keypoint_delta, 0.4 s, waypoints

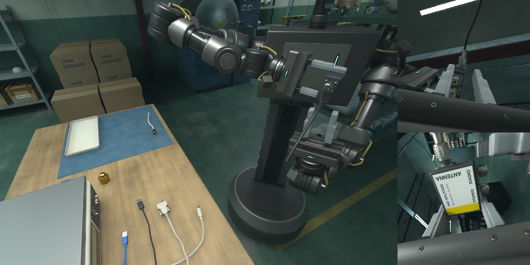R 321 171 438, 76 8 -64, -13 99 -3, 55. L 275 220 371, -11 -99 5, 77 -11 -63, 34. Camera 513, -2 57 82, 100 3 0

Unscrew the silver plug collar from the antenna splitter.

R500501500498509499501489499 L493444503499501501500501501
